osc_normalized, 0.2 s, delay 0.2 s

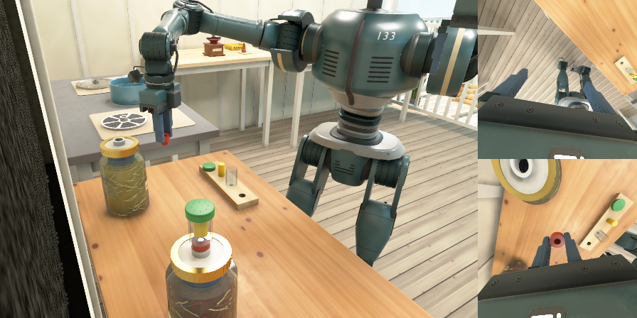R 493 -343 229, 0 1 -100, -98 -21 -1, 27. L 331 253 437, 0 0 -100, 0 -100 0, 110. Base. Camera 1072 226 568, -76 -46 -45, -53 85 2

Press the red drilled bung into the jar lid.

[0.107, -0.253, 0.012, 0.000, 0.000, 0.000, 0.70, 0.000, 0.000, 0.000, 0.000, 0.000, 0.000, -1.00, 0.000, 0.000, 0.000]
